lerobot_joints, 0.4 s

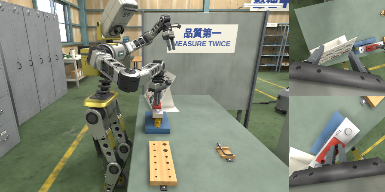R joints 70 43 -78 121 -104 95 105, 360 -136 158, 0 1 -100, -49 -87 -1, 10. L joints 118 60 -81 107 -75 103 34, 415 254 439, 28 -9 -96, -29 -96 1, 74. Torso joints 465. Base. Camera 463 -1130 509, -17 94 -30, 98 18 0
{"right_j1.pos": 69.7, "right_j2.pos": 42.9, "right_j3.pos": -77.8, "right_j4.pos": 120.7, "right_j5.pos": -103.7, "right_j6.pos": 95.4, "right_j7.pos": 104.7, "right_grip.pos": 9, "left_j1.pos": 118.0, "left_j2.pos": 59.6, "left_j3.pos": -80.6, "left_j4.pos": 106.8, "left_j5.pos": -74.6, "left_j6.pos": 102.9, "left_j7.pos": 34.0, "left_grip.pos": 67, "t1.pos": 464.9, "forward.pos": 0.0, "left.pos": 0.0, "turn_left.pos": 0.0}

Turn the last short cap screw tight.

{"right_j1.pos": 66.8, "right_j2.pos": 42.3, "right_j3.pos": -74.4, "right_j4.pos": 120.5, "right_j5.pos": -104.8, "right_j6.pos": 97.6, "right_j7.pos": 144.0, "right_grip.pos": 0, "left_j1.pos": 118.1, "left_j2.pos": 59.6, "left_j3.pos": -80.6, "left_j4.pos": 106.8, "left_j5.pos": -74.6, "left_j6.pos": 102.9, "left_j7.pos": 34.1, "left_grip.pos": 67, "t1.pos": 465.0, "forward.pos": 0.0, "left.pos": 0.0, "turn_left.pos": 0.0}
